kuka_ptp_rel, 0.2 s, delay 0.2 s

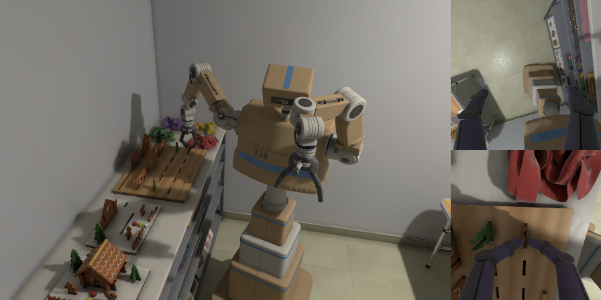R joints 36 137 -130 108 -6 18 -47, -142 -603 59, 0 0 -100, -30 95 0, 9, tips 0 -13 144, 0 13 144. L joints 154 -2 -145 72 -70 76 -127, 398 187 400, 0 0 -100, 0 -100 0, 126, tips 0 75 146, 0 -74 147. Torso joints 539. Base. Camera 1320 380 1094, -76 -39 -51, -47 88 3

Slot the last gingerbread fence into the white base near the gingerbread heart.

R: PTP_REL {A1 0.71, A2 -0.67, A3 -0.54, A4 -0.22, A5 0.09, A6 -0.62, A7 0.13}
R: GRIP(20.2)
L: PTP_REL {A1 -0.02, A2 0.05, A3 -0.02, A4 0.01, A5 0.02, A6 -0.02, A7 -0.02}
